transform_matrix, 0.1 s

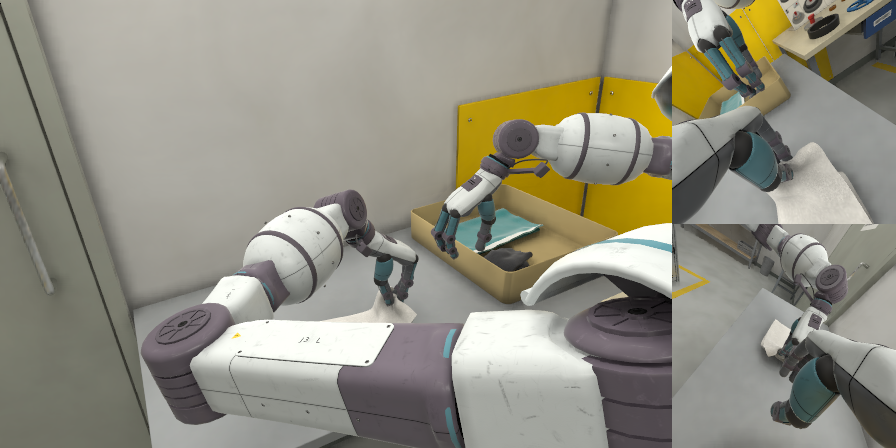R 676 -101 162, -1 1 -100, 18 98 0, 46, tips 21 25 153, 30 91 155, 6 91 154. L 708 66 72, 0 4 -100, 0 100 4, 0, tips 22 -44 153, 31 -63 155, 8 -62 155. Base. Camera -85 524 704, 83 -35 -44, -42 -90 -8
right matrix: -0.983 0.181 -0.008 0.676 0.181 0.983 0.006 -0.101 0.009 0.004 -1.000 0.162; gripper: 0.046; thumb: 0.021 0.025 0.153; index: 0.030 0.091 0.155; middle: 0.006 0.091 0.154
left matrix: -1.000 0.002 0.004 0.708 0.002 0.999 0.041 0.066 -0.004 0.041 -0.999 0.072; gripper: 0.000; thumb: 0.022 -0.044 0.153; index: 0.031 -0.063 0.155; middle: 0.008 -0.062 0.155
base: 0.000 0.000 0.000

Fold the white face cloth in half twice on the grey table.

right matrix: -0.983 0.181 -0.008 0.676 0.181 0.983 0.005 -0.101 0.009 0.004 -1.000 0.162; gripper: 0.045
left matrix: -1.000 0.002 0.005 0.708 0.002 1.000 0.001 0.062 -0.005 0.001 -1.000 0.055; thumb: 0.025 -0.073 0.141; index: 0.029 -0.046 0.146; middle: 0.007 -0.054 0.149
